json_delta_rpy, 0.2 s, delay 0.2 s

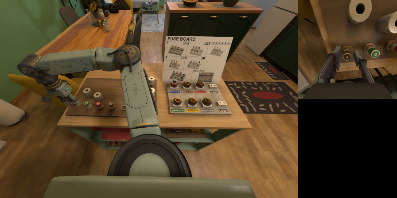R 554 441 58, 0 0 -100, -15 -99 0, 36. Base. Head 1 53. Camera 230 1 538, 60 1 -80, 1 -100 0

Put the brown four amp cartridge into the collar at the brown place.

{"arm": {"rotation": {"roll": 0.0, "pitch": 0.0, "yaw": 0.2}, "grip": 0.13}}
